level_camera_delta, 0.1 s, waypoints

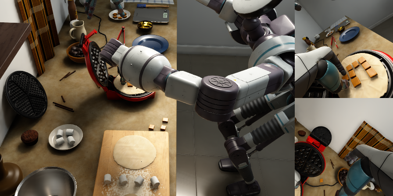R -183 686 1296, 0 100 0, -100 0 -9, 119, tips 21 -14 152, 30 130 154, 6 130 155. L -110 917 1138, 0 100 2, 1 2 -100, 7, tips 21 -37 154, 24 -75 155, 9 -55 87. Camera 999, 0 67 74, 100 0 0

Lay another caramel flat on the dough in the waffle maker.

R500500500 L500499500500500500501t500500500i500500500m500500500
